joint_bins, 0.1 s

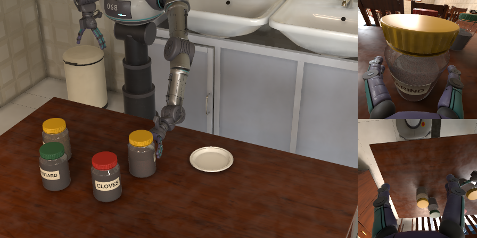R joints 136 -4 49 85 -34 -65 -33, 325 19 299, 0 0 -100, 0 100 0, 83, tips 0 -50 96, 8 49 97, -8 49 97. L joints 62 30 43 30 -72 37 110, 520 316 72, 96 -12 -26, -13 -99 0, 83, tips 0 54 94, 8 -55 93, -8 -55 93. Torso joints 366. Camera 1853 1108 1088, -77 -39 -51, -44 90 -2

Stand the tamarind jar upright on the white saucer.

128 128 128 128 128 128 128 255 128 128 128 128 128 128 128 128 128 128 127 127 126 127 128 130 255 128 128 128 128 128 128 128 128 128 128
